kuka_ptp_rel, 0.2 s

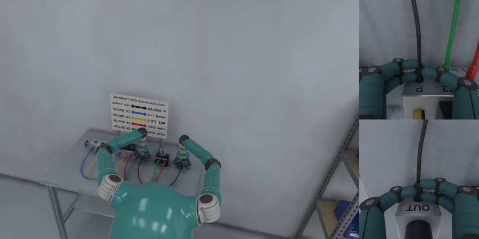R joints 98 25 -69 55 85 -90 -43, 588 -25 41, -2 0 -100, -4 100 0, 5, tips 0 -13 130, 12 9 132, -12 10 131. L joints 85 55 -62 73 84 -91 -57, 587 265 41, 0 0 -100, 4 100 0, 5, tips 0 12 129, 12 -9 132, -12 -10 131. Torso joints 452. Base. Camera -762 -201 1258, 84 14 -52, 21 -98 8

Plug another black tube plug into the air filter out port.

R: PTP_REL {A1 0.17, A2 -0.30, A3 0.04, A4 -0.79, A5 0.02, A6 -0.05, A7 -0.46}
R: GRIP(9.4)
R: SET_thumb({thumb_x 0.0, thumb_y -5.3, thumb_z 1.5})
R: SET_index({index_x 0.0, index_y 4.6, index_z 1.2})
R: SET_middle({middle_x 0.0, middle_y 4.3, middle_z 1.1})
L: PTP_REL {A1 0.10, A2 -0.16, A3 -0.01, A4 -0.39, A5 0.00, A6 -0.05, A7 -0.21}
L: GRIP(10.8)
L: SET_thumb({thumb_x 0.0, thumb_y 12.1, thumb_z 6.0})
L: SET_index({index_x 0.0, index_y -12.6, index_z 4.9})
L: SET_middle({middle_x 0.0, middle_y -12.1, middle_z 4.4})
